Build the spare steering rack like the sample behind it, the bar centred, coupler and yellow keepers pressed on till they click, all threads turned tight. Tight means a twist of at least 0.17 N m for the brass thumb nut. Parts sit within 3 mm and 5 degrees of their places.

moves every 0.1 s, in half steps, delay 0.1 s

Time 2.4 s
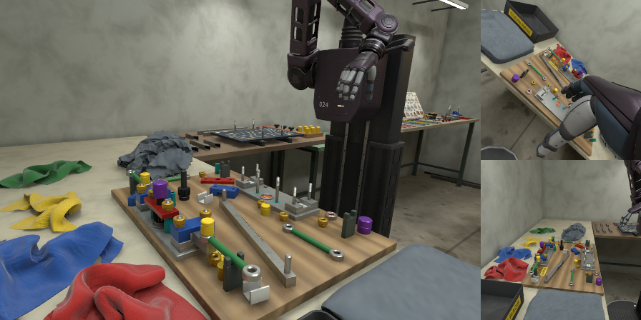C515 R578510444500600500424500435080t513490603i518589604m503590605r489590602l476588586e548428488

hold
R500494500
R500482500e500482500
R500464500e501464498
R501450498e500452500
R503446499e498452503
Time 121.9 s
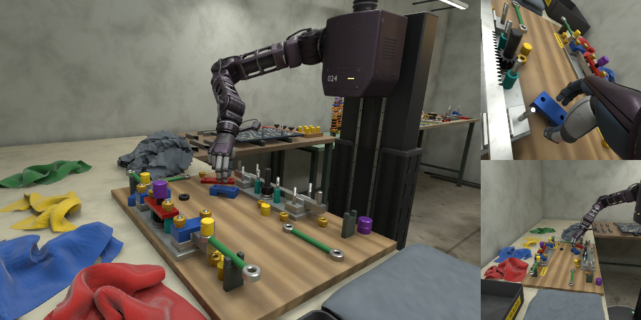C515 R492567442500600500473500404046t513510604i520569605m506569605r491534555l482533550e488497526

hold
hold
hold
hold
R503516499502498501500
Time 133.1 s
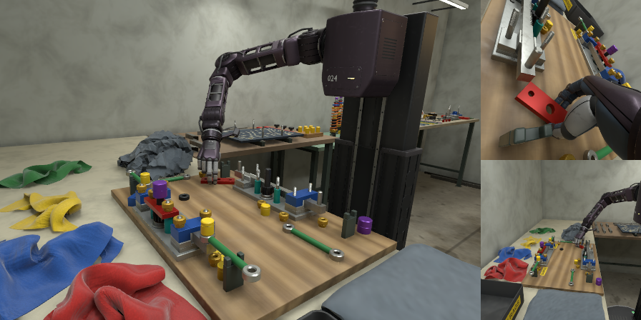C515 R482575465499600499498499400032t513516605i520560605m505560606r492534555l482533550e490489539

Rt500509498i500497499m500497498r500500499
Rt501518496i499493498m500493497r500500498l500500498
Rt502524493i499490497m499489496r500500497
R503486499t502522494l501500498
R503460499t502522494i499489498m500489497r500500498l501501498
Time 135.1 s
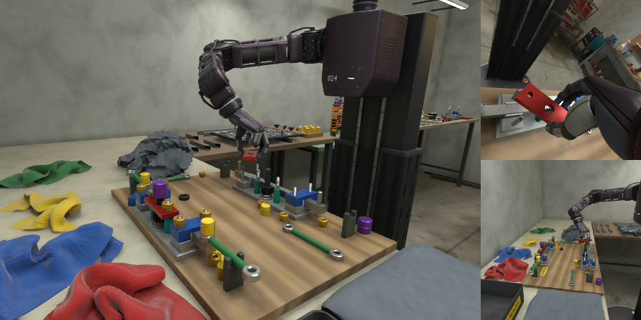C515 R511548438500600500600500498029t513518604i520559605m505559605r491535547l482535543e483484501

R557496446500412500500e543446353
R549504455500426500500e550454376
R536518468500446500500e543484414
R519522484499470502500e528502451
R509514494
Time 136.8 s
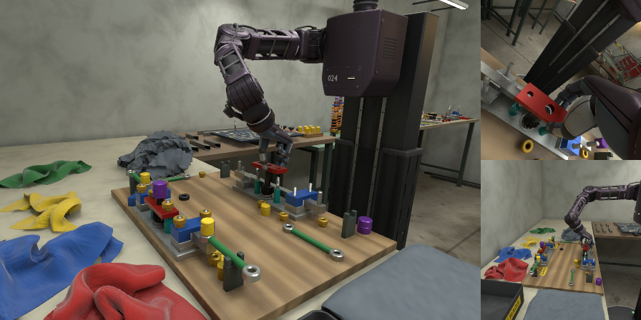C515 R523553426501600501582499557029t513518604i520559605m505559605r491535547l482535543e495478466

R502508501
R503510499
R504508500t501523493i498489497m500490497r500501500
R504510500
R503508499
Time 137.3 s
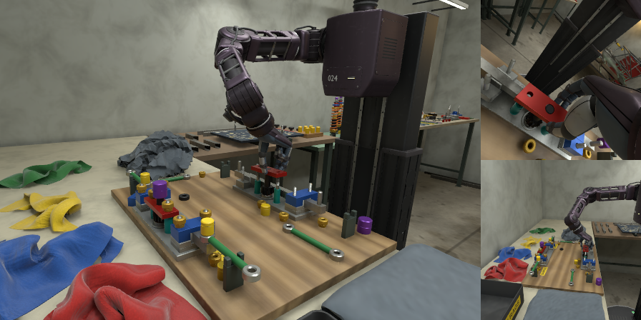C515 R523556427501600501582499557029t513518604i520559605m506559605r491536547l482535543e495480466

R503506499
hold
hold
hold
R502498501
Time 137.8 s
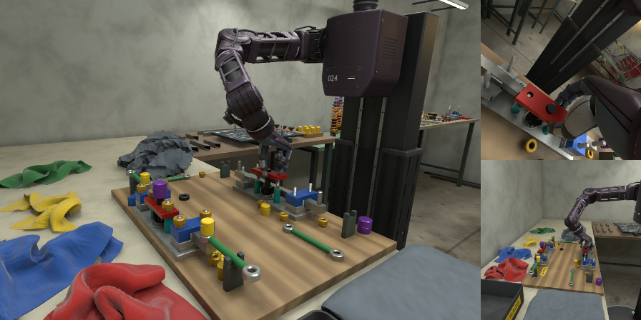C515 R523557427501600501582499557028t512518604i520559605m506559605r491536547l482535543e495481466

R502500501
R502514501
R503530499t503522494
R503534499
R503526499
Re504504493
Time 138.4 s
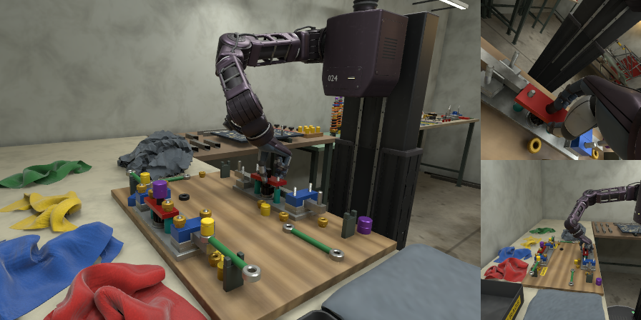C515 R522561427501600501582499557029t513518604i520559605m506559605r491536547l482535543e496484465

R504504500
hold
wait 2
R502500501t502513497i500494498m499494498
Rt500501500i500499500m500499500
Rt500498500i500502500m500502500
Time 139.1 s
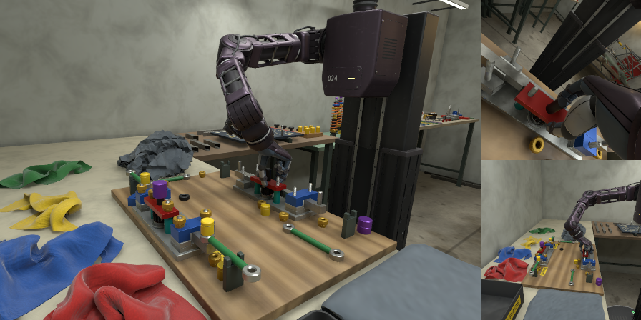C515 R523563427501600501582499557029t513517604i520559605m506559605r491536547l482535543e497485465

Rt500496500i499504500m500504500
Rt500495500i500506500m500506500r500500501l500500501
Rt500496500l500499503
Rt500499500r500498505
Rt500501500r500499503l501498504
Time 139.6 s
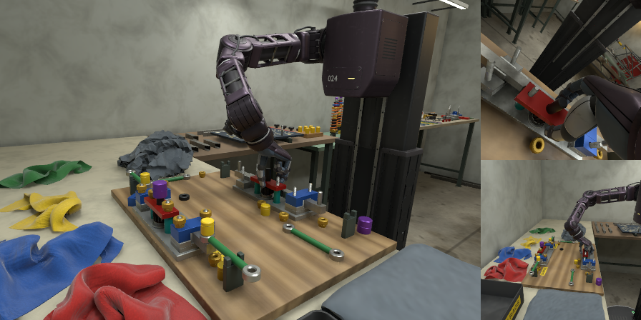C515 R522563427501600501582499557041t513511605i520565605m506565605r491536548l482534544e497485465

Rr500498504l500500503
Rr500498503
R504486498r500499503l500500501
R509462494500504500500l500500501
R526448473499512502500
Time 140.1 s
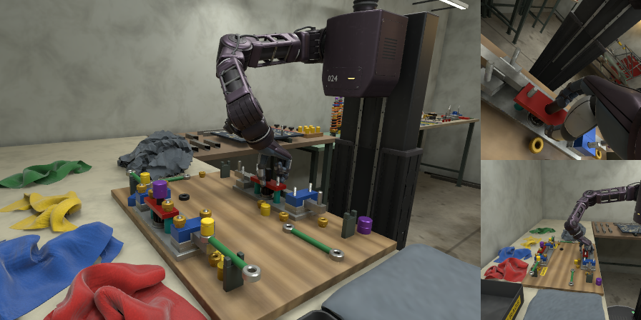C515 R523562426501600501582499557040t513513605i520565605m506566605r492533554l482534548e497484465

R553454441499528502500r500501501l500500501e518478471
R579470410499542502500e536488452
R590478395500550500500e546506444
R591490394498550499500e547530454
R582508405497546501500e548556459
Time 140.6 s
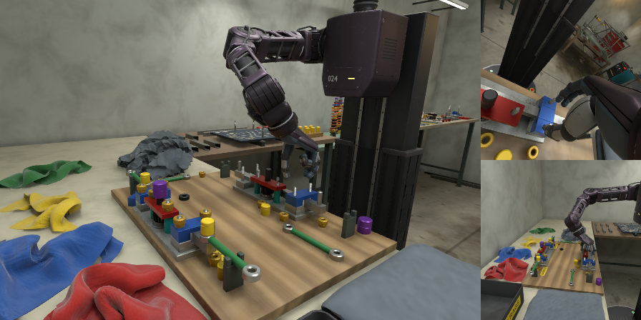C515 R538553408500600501595500530040t513513605i520565605m506566605r492534555l481534549e502480457

R563534428497534501500e547572473
R536562461497520501500e540580485
R514576485e533580499
R501572498e527568505
R499554502e523548505
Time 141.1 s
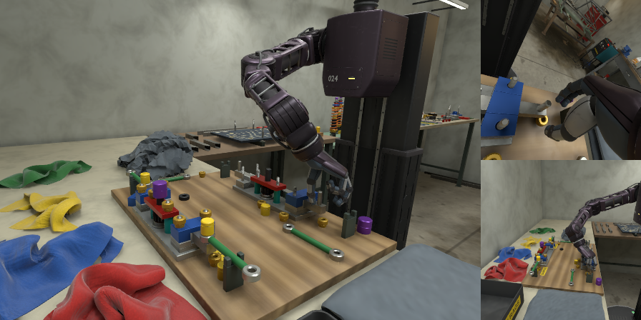C515 R548565396500600500599500510040t513513605i520565605m506566605r492534555l481534549e513497451

Re512524500
hold
R502500501
hold
R502500501
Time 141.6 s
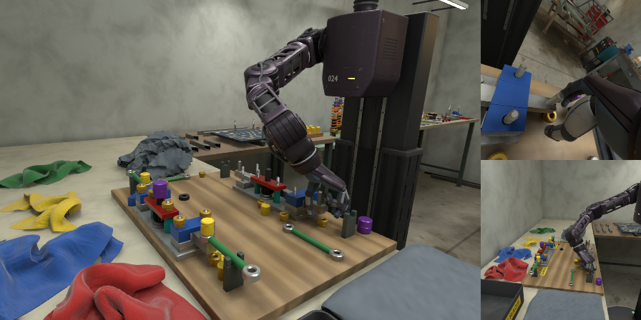C515 R548570396500600500599500510040t513513605i520565605m506566605r492534555l481534549e516503452

hold
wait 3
R503516502t500503500i500499500m499499500l501499501
R503530502t500508499i500496500m499496499r500500499l501499500e519530500
R503526502501500498500t500503500i500498500m500498500r500500501l501499501
Rt500508499i500496499m500495499r500500499l500500499
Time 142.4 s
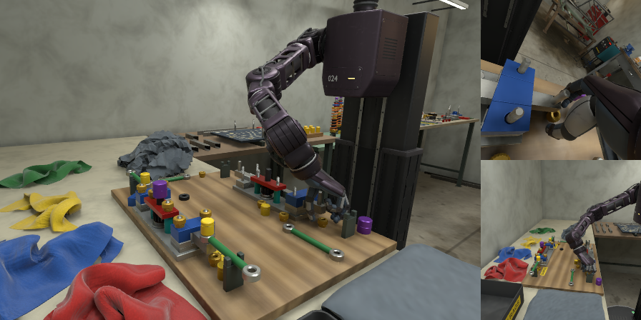C515 R548574396500600500599500510034t513517604i520563605m505564605r492534555l482533550e517505452

Rt500502500i500498500m500499500r500500501l500500501
Rt500498500i500499500
Ri500501501
Rt500503500i500496500m500496500
Rt500504500i500495500
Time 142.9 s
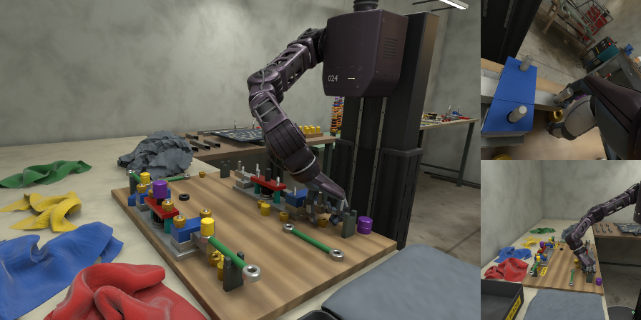C515 R548574396501600500599499510031t513518604i520561606m505561605r492534556l482533550e518507452

Ri500494499m500496500
Rt500504500i500495500m500496500
Ri500496500m500496500
Rt500503500i500496500m500496500
Rt500503500i500495500m500496500
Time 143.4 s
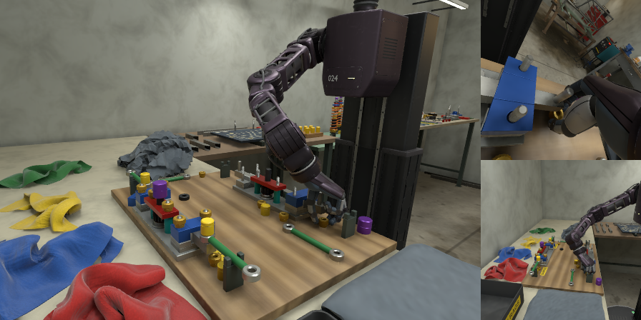C515 R548574397501600500599499510018t513523604i520554605m505555605r492534556l482533550e518507452

Rt500499500i500497500m500496500
Rt499500500i500499500m501500500
Rt500507498i499498499m500499499r500500499l500500499
Rt501514496i499496498m500497498r500500497l500500498
Rt502516496i499494498m499494498l501500498
